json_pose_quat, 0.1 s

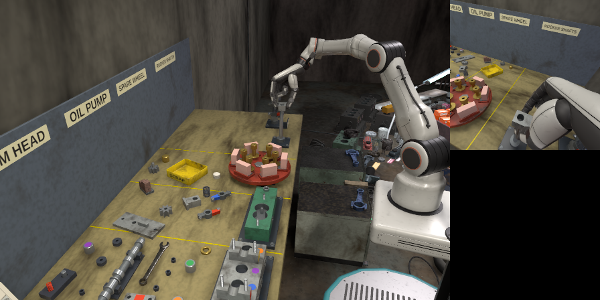R 614 -319 189, -9 41 -91, 98 20 -1, 12, tips 23 43 176, 23 90 177, 9 64 89, -14 61 79, -31 59 72. Camera 247 1145 737, 37 -81 -46, -92 -39 -4
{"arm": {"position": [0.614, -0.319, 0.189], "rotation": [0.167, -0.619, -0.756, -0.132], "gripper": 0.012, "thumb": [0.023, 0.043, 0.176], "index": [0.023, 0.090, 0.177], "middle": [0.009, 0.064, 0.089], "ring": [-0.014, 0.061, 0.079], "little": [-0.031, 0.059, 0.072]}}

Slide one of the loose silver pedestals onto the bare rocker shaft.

{"arm": {"position": [0.614, -0.320, 0.177], "gripper": 0.000, "thumb": [0.026, 0.067, 0.169], "index": [0.026, 0.066, 0.169], "little": [-0.030, 0.059, 0.072]}}
